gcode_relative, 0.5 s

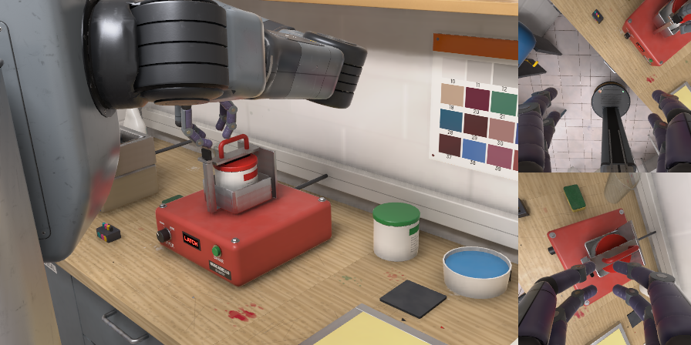R 739 -165 314, 29 -20 -94, 37 -88 30, 27, tips 22 -23 176, 22 23 176, -22 23 176, -22 -23 176. L 514 107 492, 0 0 -100, 0 -100 0, 151, tips 22 88 176, 22 -88 176, -22 -88 176, -22 88 176. Camera -635 -365 759, 93 7 -37, 5 -100 -6

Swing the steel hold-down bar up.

T1 G91 G1 X31.1 Y-17.1 Z1.8 A14.2 B-16.6 C-41.2 S27.6
